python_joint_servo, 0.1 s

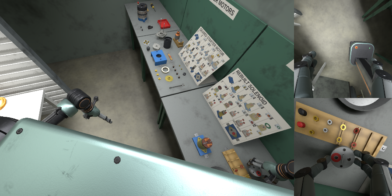R joints -28 57 79 63 -55 -63, 259 -579 872, 1 1 -100, 62 79 1, 55, tips 0 -38 145, 12 34 147, -12 34 147. L joints -27 44 123 38 -88 113, 292 358 980, 0 0 -100, 0 -100 0, 126, tips 0 75 145, 12 -74 147, -12 -74 147. Torso joints 915. Base. Camera 115 16 1660, 49 13 -86, 25 -97 0
right.servo_j([-0.495, 0.987, 1.377, 1.099, -0.965, -1.107])
right.gripper.move(0.055)
right.move_thumb(0.000, -0.038, 0.145)
right.move_index(0.012, 0.034, 0.147)
right.move_middle(-0.012, 0.034, 0.147)
left.servo_j([-0.466, 0.772, 2.150, 0.670, -1.544, 1.964])
left.gripper.move(0.126)
left.move_thumb(0.000, 0.075, 0.145)
left.move_index(0.012, -0.074, 0.147)
left.move_middle(-0.012, -0.074, 0.147)
torso.move(0.915)
base.move(0.000, 0.000, 0.000)

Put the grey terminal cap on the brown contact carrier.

right.servo_j([-0.555, 1.024, 1.590, 1.033, -1.007, -0.861])
right.gripper.move(0.040)
right.move_thumb(0.000, -0.033, 0.145)
right.move_index(0.012, 0.031, 0.147)
right.move_middle(-0.012, 0.030, 0.146)
left.servo_j([-0.467, 0.773, 2.150, 0.671, -1.542, 1.965])
